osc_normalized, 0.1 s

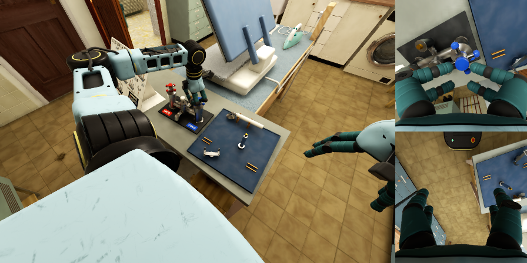R 411 -18 332, 0 0 -100, 0 100 0, 112, tips 19 -66 131, 19 66 131, -19 66 131, -19 -66 131. L 395 495 149, 0 0 -100, -11 -99 0, 24, tips 19 21 109, 19 -19 109, -19 -19 109, -19 18 109. Base. Head 54 53. Camera 97 62 632, 35 48 -80, 81 -59 0

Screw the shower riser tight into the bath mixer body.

[0.000, 0.000, 0.000, 0.000, 0.000, 0.000, -1.00, 0.000, 0.000, 0.000, 0.000, 0.000, 0.000, 0.000, 0.000, 0.000, 0.000, 0.000, 0.000, 0.008, -0.032, 0.030, 0.000, 0.000, 0.000, 0.60, 0.000, 0.000, 0.000, 0.000, 0.000, 0.000, 0.000, 0.000, 0.000, 0.000, 0.000, 0.000, 0.000, 0.000, 0.000, 0.000, 0.000]
